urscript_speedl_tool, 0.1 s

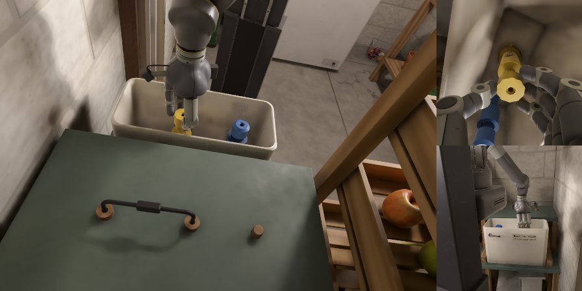R 2 514 512, 1 100 0, -27 0 96, 38, tips 0 -29 174, 30 24 176, 0 32 178, -30 24 176. Camera 1392, 13 76 63, 98 -17 0

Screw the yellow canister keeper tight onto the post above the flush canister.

speedl(in_tool([0.003, -0.001, 0.000, 0.00, 0.01, 1.98]), a=5)
rq_move(217)
set_thumb([0.000, 0.000, 0.000])
set_index([0.000, 0.000, 0.000])
set_middle([0.000, 0.000, 0.000])
set_ring([0.000, 0.000, 0.000])
